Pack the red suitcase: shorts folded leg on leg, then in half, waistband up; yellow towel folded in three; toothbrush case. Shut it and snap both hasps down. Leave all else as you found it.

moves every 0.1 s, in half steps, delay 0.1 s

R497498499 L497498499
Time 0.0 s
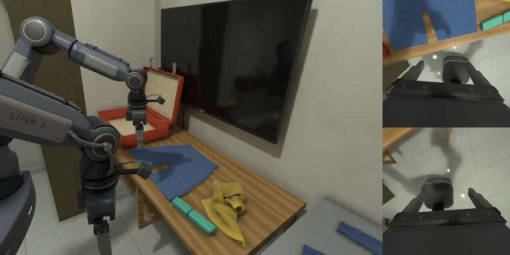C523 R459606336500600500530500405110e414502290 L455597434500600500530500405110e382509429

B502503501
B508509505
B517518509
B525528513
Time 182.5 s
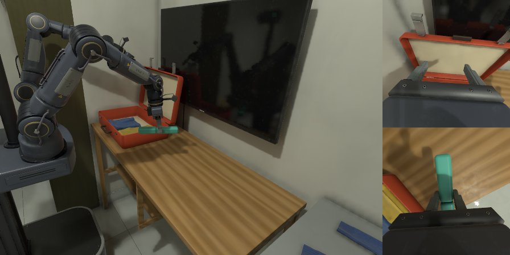C523 R466608488513599503523500403033e419512431 L420549596564557551562501422091e312499536

R449500584499476498500e511514543
R449502587499478498500
R447504588500478500500
R446506586500478500500
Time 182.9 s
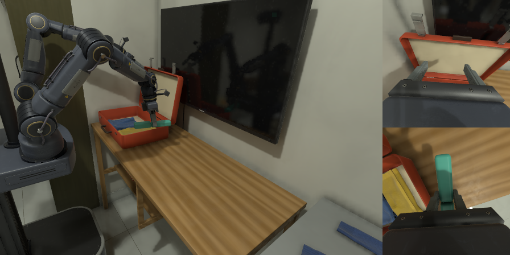C523 R455609507513599505539499408033e420515442 L420549596564557551562500422091e312499536

R448508583500478500500
R453508575502478499500
R455512567502478499500
R458524560499482498500
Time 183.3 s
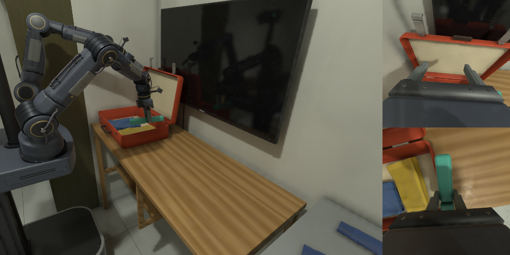C523 R445611525512599507554499416033e419519454 L420549596564557551562500422091e312499536

R466538550499488498500
R471564540499492498500
R476580529499494498500e510546553
R486576516
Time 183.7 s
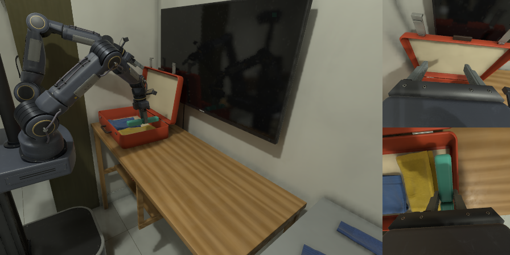C523 R437622535513599506562497421033e420526465 L420549596564557551562500422091e312499536

R495558503
R498538497
R501522497
hold
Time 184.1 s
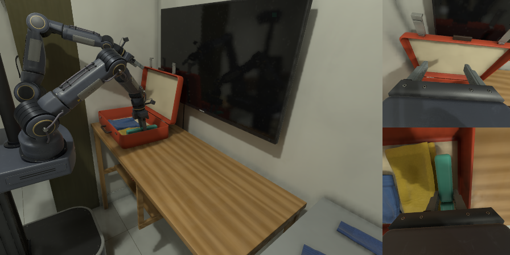C523 R436634537513599506562497422033e421531469 L420549596564557551562500422091e312499536

hold
R499498498
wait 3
R500498496
hold
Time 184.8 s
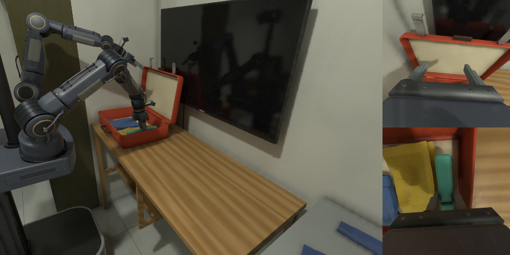C523 R437635537513599506562497422033e421531469 L420549597564557551562500422091e312499536

hold
hold
R501504497
R501510497
